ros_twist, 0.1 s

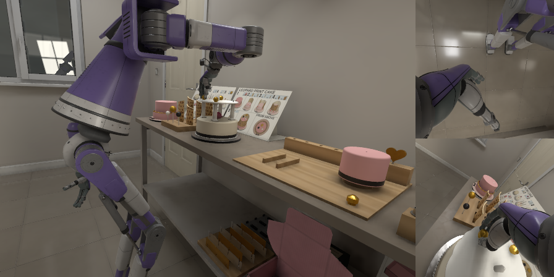R 434 101 1014, 0 -1 -100, 17 99 0, 16, tips 15 32 124, 24 63 125, 6 63 124, -10 40 59. L -192 225 534, -69 -60 -40, -40 -14 90, 96, tips 15 12 123, 21 -106 124, 4 -106 125, -13 -107 122. Base. Camera -232 -890 1079, 56 79 -24, 82 -57 6

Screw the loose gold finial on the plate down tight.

right_twist: {linear: {x: -0.003, y: -0.001, z: -0.004}, angular: {x: -0.02, y: -0.01, z: -1.56}}
right_gripper: {position: 0.001}
right_thumb: {thumb_x: -0.004, thumb_y: -0.016, thumb_z: 0.005}
right_index: {index_x: 0.000, index_y: 0.000, index_z: 0.000}
right_middle: {middle_x: 0.002, middle_y: 0.011, middle_z: 0.006}
right_ring: {ring_x: 0.000, ring_y: 0.000, ring_z: 0.000}
left_twist: {linear: {x: 0.000, y: 0.000, z: 0.000}, angular: {x: 0.00, y: 0.00, z: 0.00}}
left_gripper: {position: 0.096}
left_thumb: {thumb_x: 0.000, thumb_y: 0.000, thumb_z: 0.000}
left_index: {index_x: 0.000, index_y: 0.000, index_z: 0.000}
left_middle: {middle_x: 0.000, middle_y: 0.000, middle_z: 0.000}
left_ring: {ring_x: 0.000, ring_y: 0.000, ring_z: 0.000}
cmd_vel: {linear: {x: 0.000, y: 0.000}, angular: {z: 0.00}}
